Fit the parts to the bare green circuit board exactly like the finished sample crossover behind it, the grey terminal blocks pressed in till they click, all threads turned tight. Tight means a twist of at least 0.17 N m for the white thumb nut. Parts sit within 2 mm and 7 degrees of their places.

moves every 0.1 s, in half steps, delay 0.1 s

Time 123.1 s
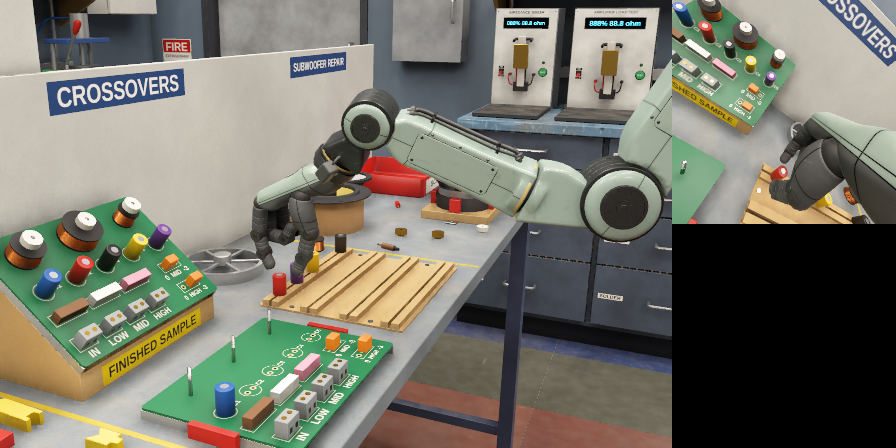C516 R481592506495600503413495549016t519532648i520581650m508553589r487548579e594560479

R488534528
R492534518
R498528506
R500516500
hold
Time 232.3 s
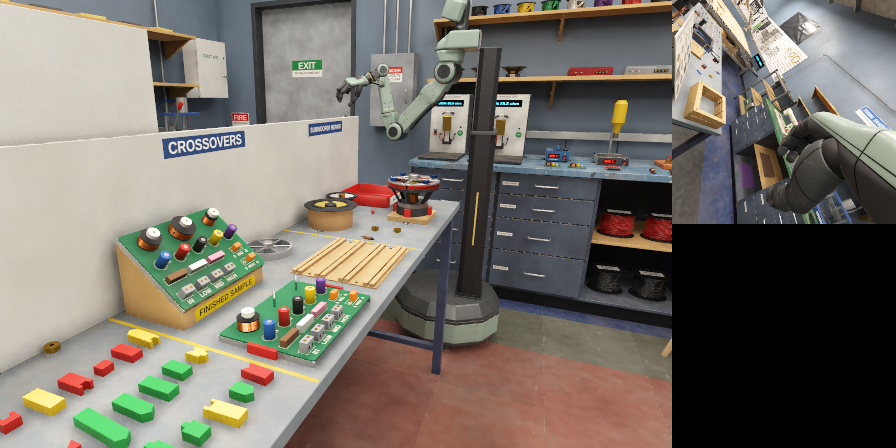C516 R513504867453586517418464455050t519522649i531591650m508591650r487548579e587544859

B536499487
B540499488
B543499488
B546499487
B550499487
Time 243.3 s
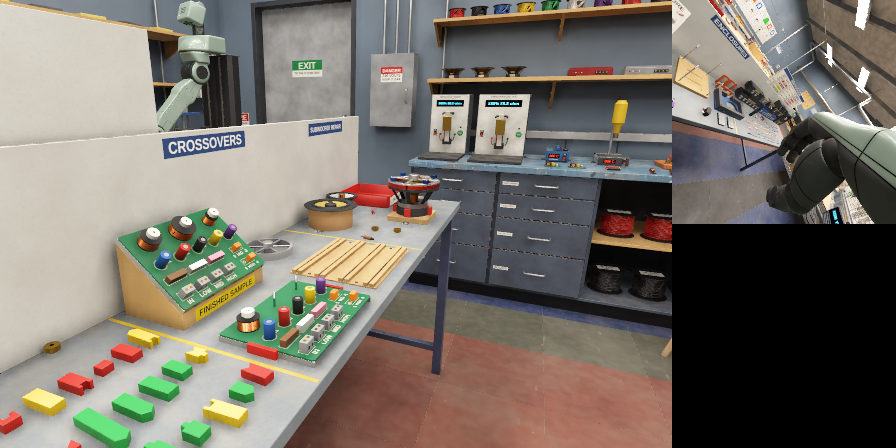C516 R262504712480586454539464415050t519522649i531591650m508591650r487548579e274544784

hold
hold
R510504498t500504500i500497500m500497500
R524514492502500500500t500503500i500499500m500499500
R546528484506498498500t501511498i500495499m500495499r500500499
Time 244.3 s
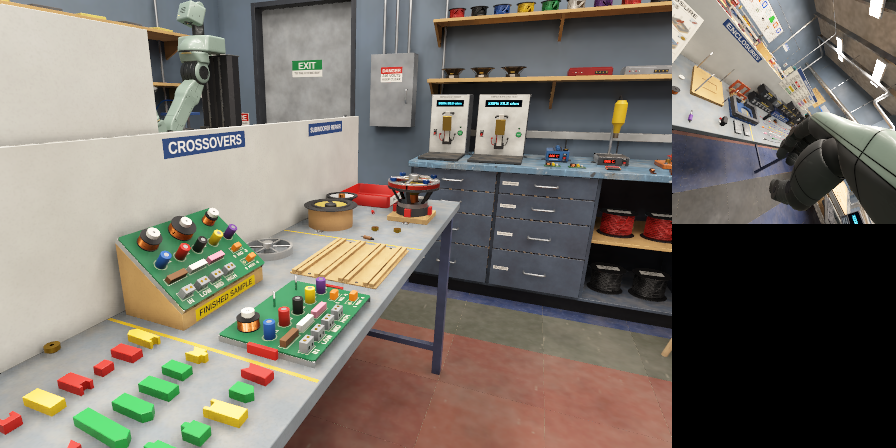C516 R283516706483590460540469413033t520532648i531584649m508585649r487548579e291551783

R610562466510498494500r500500501
R608564466510498494500
R608564466510498494500
R608562466510496494500
R608562466510496496500
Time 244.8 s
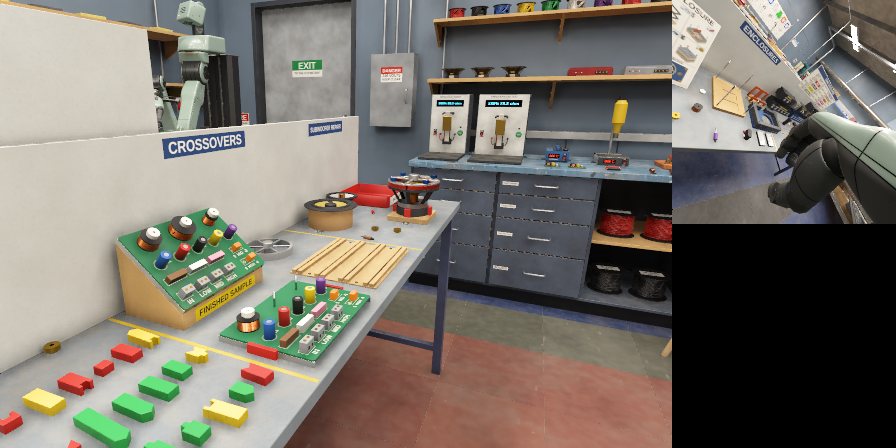C516 R316535696488595471540478411039t519527648i531585650m508585650r486548579e310557786

R608562466510498496500
R610562466510498494500
R610564466510498494500
R608564466508498494500
R608562464508498492500
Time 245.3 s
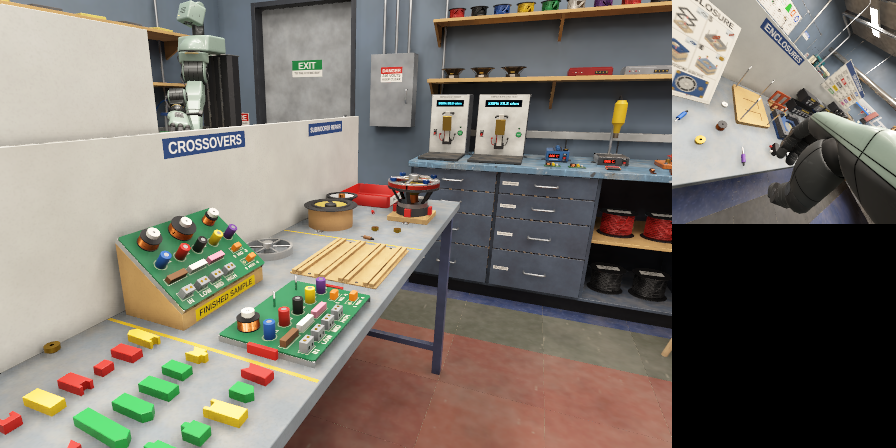C516 R347553687492598482541487410040t519527648i531585650m508585650r486548579e324557787

R608562464510498492500
R608562464510498494500
R608562464508498494500
R608562464508498492500
R604564466510498492500
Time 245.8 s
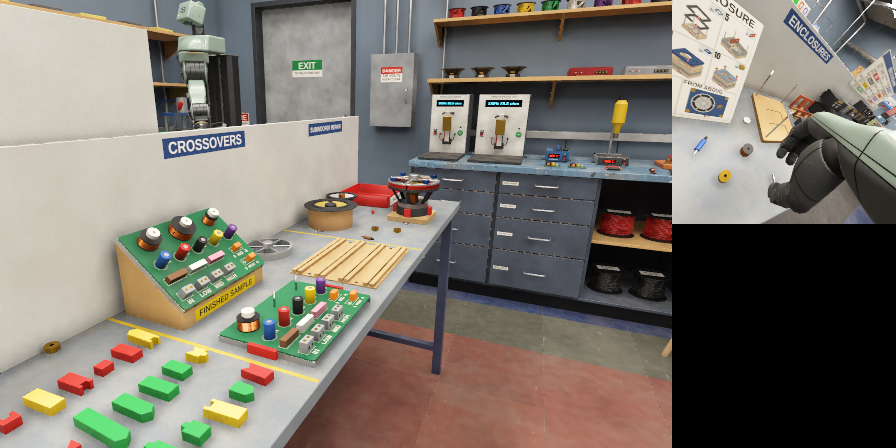C516 R377571678497600492542494410040t519527648i531585650m508585650r486548579e335553782

R594564468508498494500
R570568474504498496500
R546570484
R522556492
R508534494498502496500
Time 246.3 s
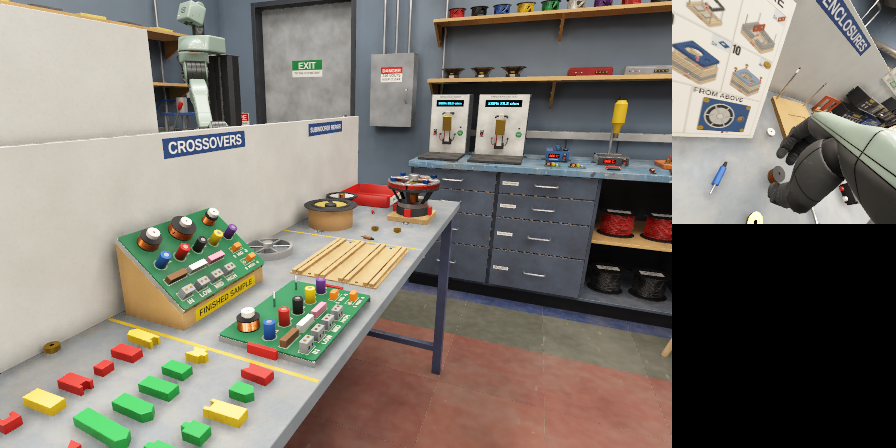C516 R398590673499600499544499410040t519527648i531585650m508585650r486548579e345546776

R500516496
hold
hold
hold
hold
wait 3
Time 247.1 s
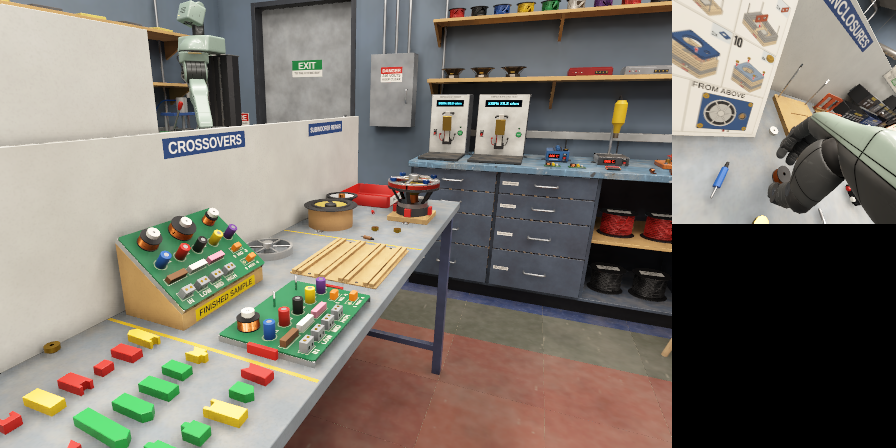C516 R398593672501600498543497410040t519527648i531585650m508585650r486548579e345546776

hold
R496502492
R492508482
R488516470
R484524466i500501500
R488530474i500500501
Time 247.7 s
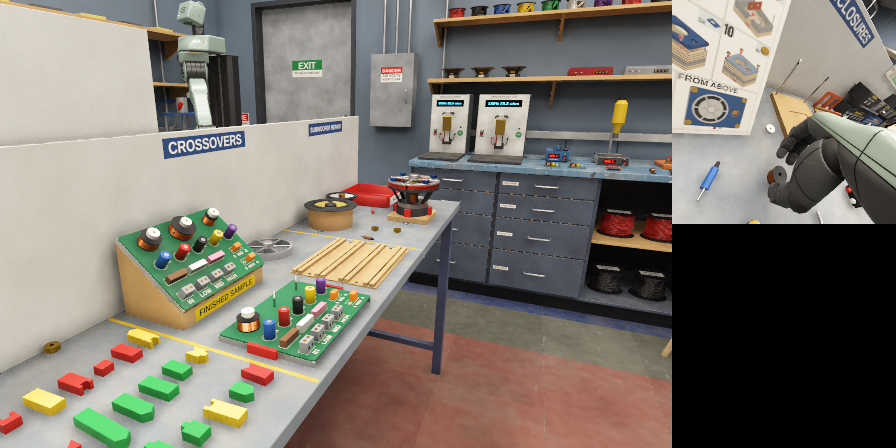C516 R396596667501600498543498410040t519527648i531585650m508585650r486548579e345544774

R494534488
R498530496i500499500
R500522500
R500512500
hold
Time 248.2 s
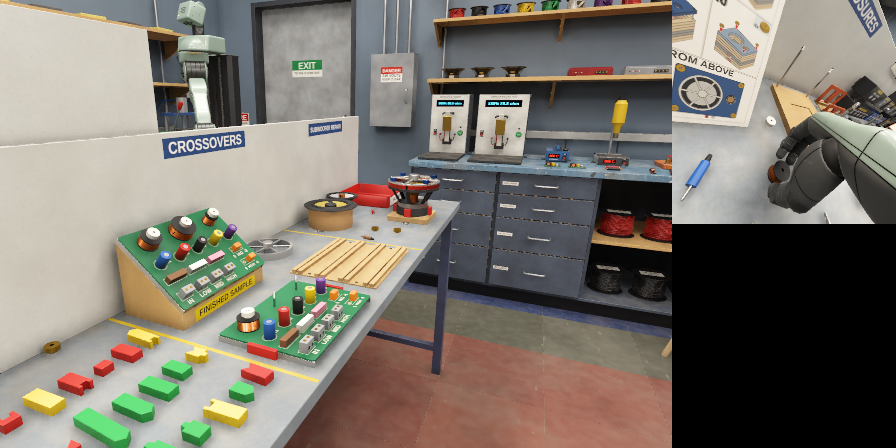C516 R395604665501600498543498410040t519527648i531585650m508585650r486548579e344541770

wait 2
Rt500501500i500498500m500499500
Rt500505500i500495500m500495500
Rt500508500i500492500m500492500
Rt500511500i500490500m500490500
Rt500511500i500495500m500490500
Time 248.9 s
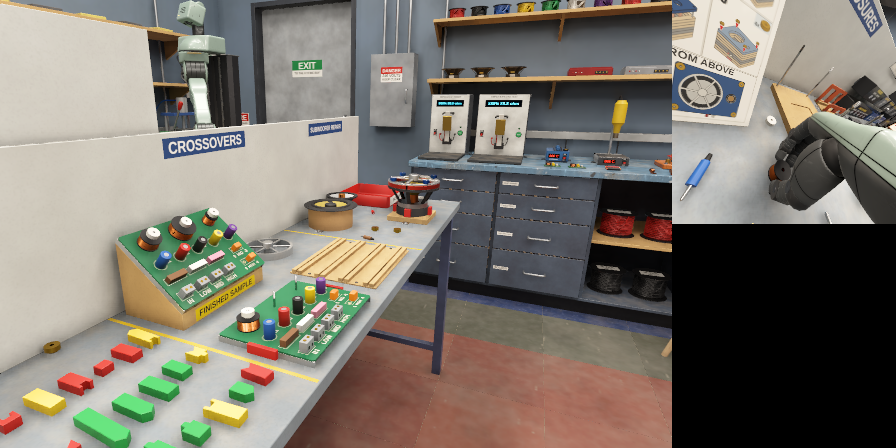C516 R395604664501600498543498410028t520532649i531579650m508579650r486548579e344541770

Rt500499500i500499500m500501500
Rt501507497i499496498m500498498r500500499
Rt501515495i499492497m499494496r500500496
R500498500t502520494i498490497m499491496
R500488500r500500496
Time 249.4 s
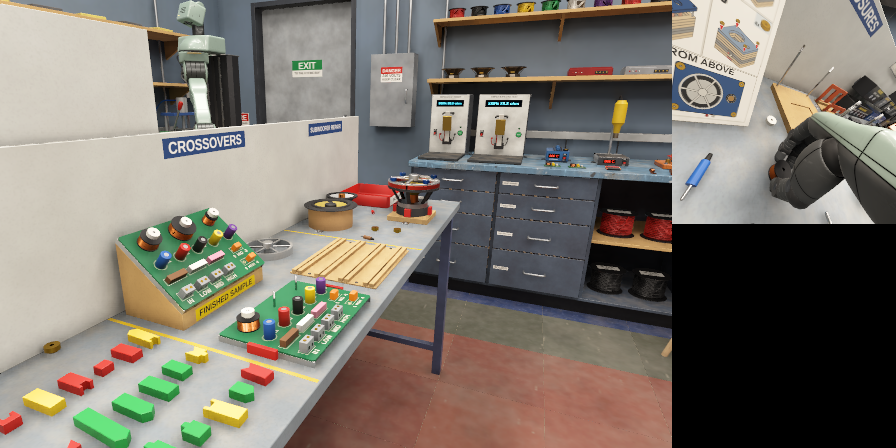C516 R395604664501600498543498410023t520534648i531577650m508577649r486548577e344541770

R500476500i498490497m500491497r500500497
R500458500r500500497
R498442502i499489497r500501497
R490422504
R478414510t501519495m500492497r500501497
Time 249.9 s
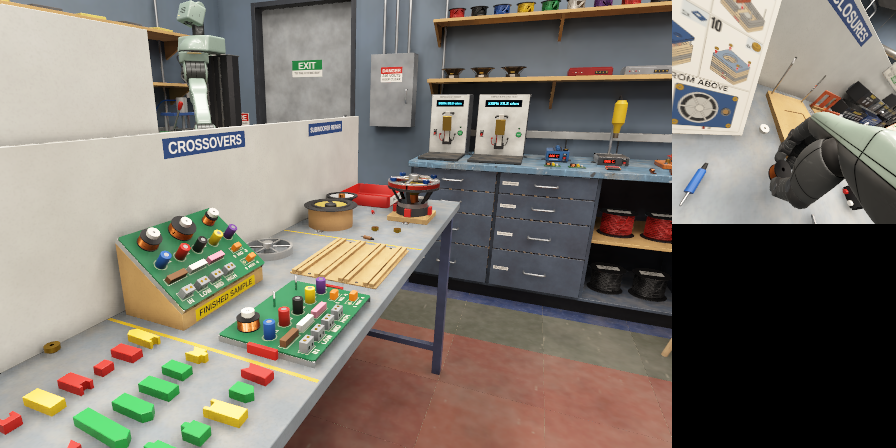C516 R395593665501600497543497410023t520535648i531576650m508576649r486549572e344542771

R452430522498500502500
R428454536496502502500i498490497r500501497
R410468546496504502500
R394472552496504504500
R384476556494504504500r500501499
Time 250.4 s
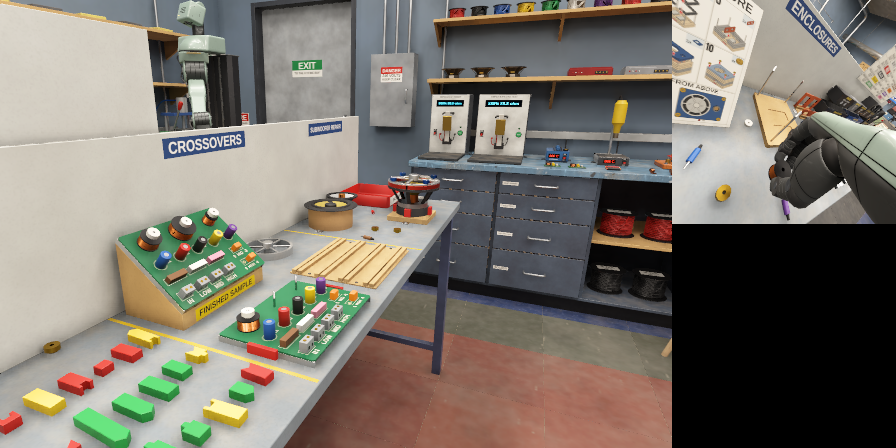C516 R377578673500600493541494409023t520535648i531576650m508577649r486550568e337550778

R382478556494504504500
R382478558496504504500
R382478558496504504500
R384478556494504504500
R384478556494504504500
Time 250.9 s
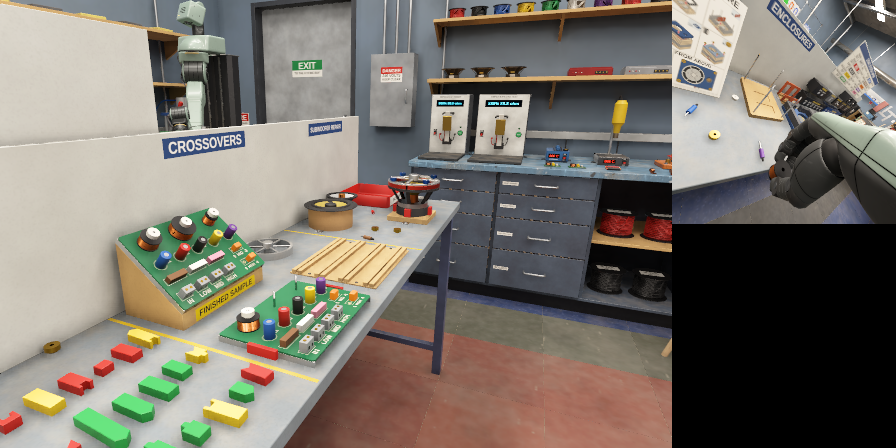C516 R345571688497599486538488408023t520535648i531576650m508577649r486551568e323561794

R382476556496504504500
R382476558496504504500
R384478556494504504500
R382478556494506506500
R382478558496506506500
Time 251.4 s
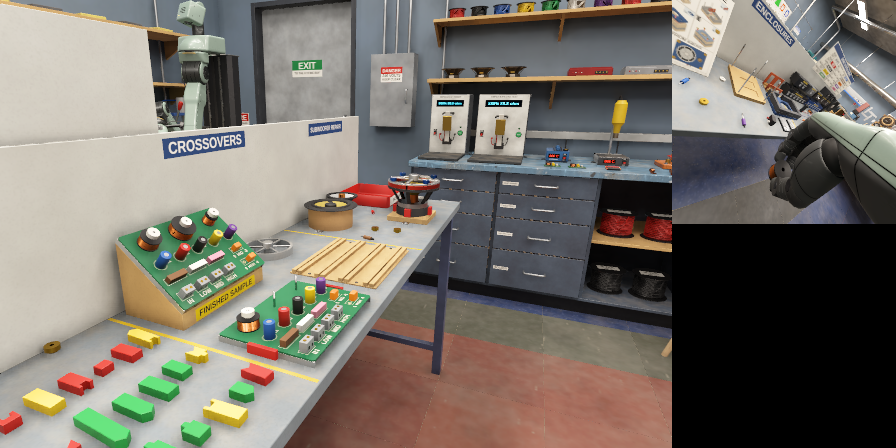C516 R313564703494598479534483408023t520535648i531576650m508576649r486551568e313566807

R384476556496504504500
R384476556494504504500
R384478554494504504500
R394480550496504504500
R410482544496504504500
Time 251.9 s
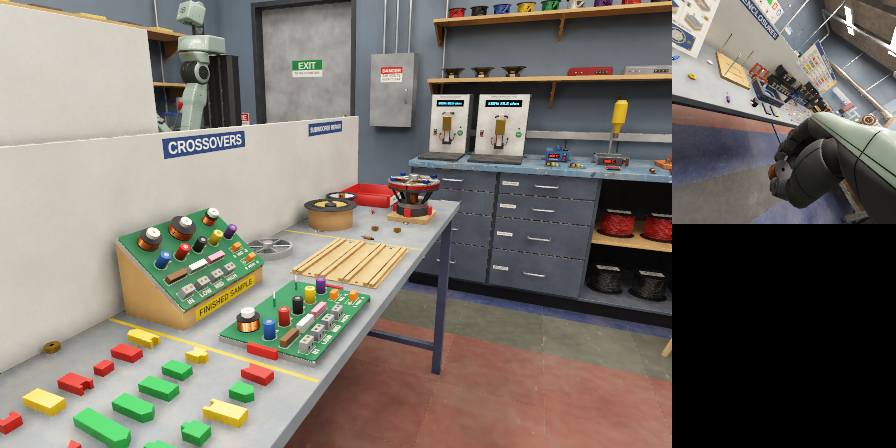C516 R281558718490596474531478408023t520535648i531576650m508576649r486551568e305567814

R434488530
R458492518498502502500
R478496510
hold
hold
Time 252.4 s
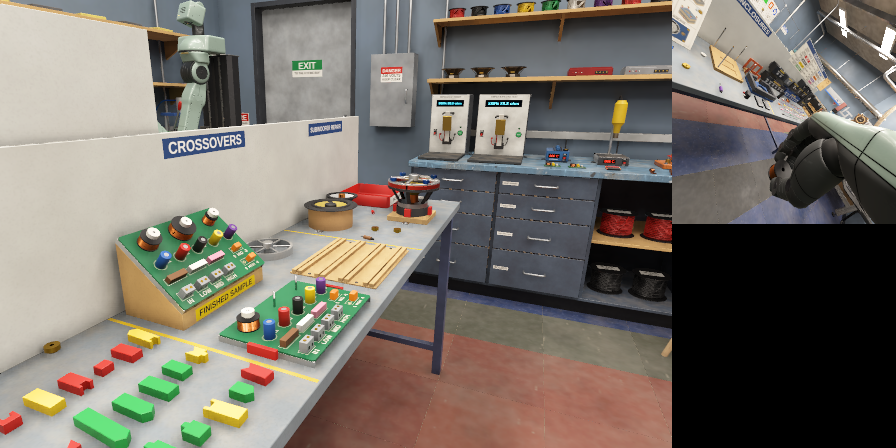C516 R268555725488595471530476408023t520535648i531576650m508576649r486551568e300567815

hold
B499500498
B497500495
B493500490
B489500485
